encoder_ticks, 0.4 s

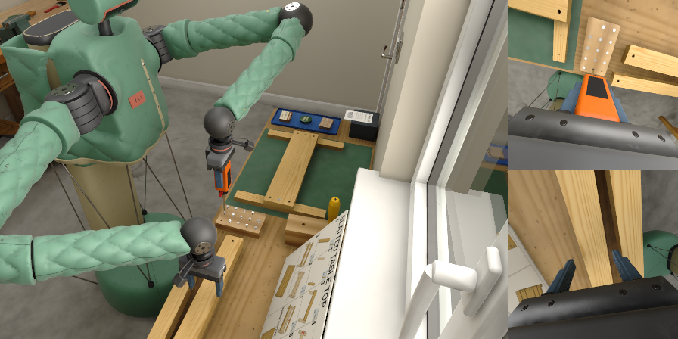R joints 100 83 -112 122 -96 79 -50, 581 -496 80, 0 0 -100, -100 0 0, 69. L joints 105 10 -103 118 99 -74 106, 511 -182 185, 0 0 -100, 1 -100 0, 42. Torso joints 602. Base. Camera 903 -1049 1009, -24 73 -64, 95 32 0
3187,2991,768,3439,951,2941,1477,69,3247,2160,879,3390,3169,1207,3251,42,602,0,0,2048

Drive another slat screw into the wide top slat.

3186,2990,768,3438,951,2941,1477,69,3243,2159,875,3388,3165,1209,3250,32,602,0,0,2048
